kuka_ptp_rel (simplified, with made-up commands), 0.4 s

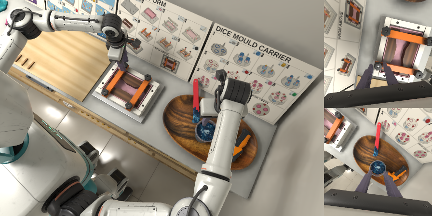R joints 130 47 -126 77 -64 91 -17, 514 -363 210, 0 0 -100, 63 -78 0, 45. L joints 93 22 -91 78 93 -91 -4, 528 100 81, 0 0 -100, -87 -50 0, 38. Torso joints 376. Base. Camera 239 -361 962, 25 21 -94, 64 -77 0

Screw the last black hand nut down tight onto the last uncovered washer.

R: PTP_REL {A1 -0.05, A2 0.22, A3 -0.04, A4 0.39, A5 -0.14, A6 -0.25, A7 0.16}
L: PTP_REL {A1 -0.13, A2 0.04, A3 0.10, A4 0.27, A5 -0.15, A6 -0.10, A7 2.49}
L: GRIP(0.0)
SET_torso({t1 2.2})
